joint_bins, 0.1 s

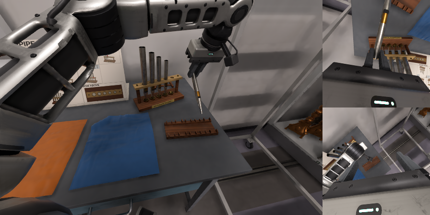R joints 143 25 -86 78 -75 105 -124, 428 -111 1279, 57 0 -82, 0 -100 0, 110. L joints 114 2 -101 61 92 -96 -93, 557 34 1012, 31 27 -91, -53 84 7, 16. Torso joints 309. Base. Camera 121 26 1192, 73 23 -64, 30 -95 0

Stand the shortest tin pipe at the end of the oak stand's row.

128 128 128 128 128 128 128 255 134 126 121 132 115 127 134 29 128 128 128 128
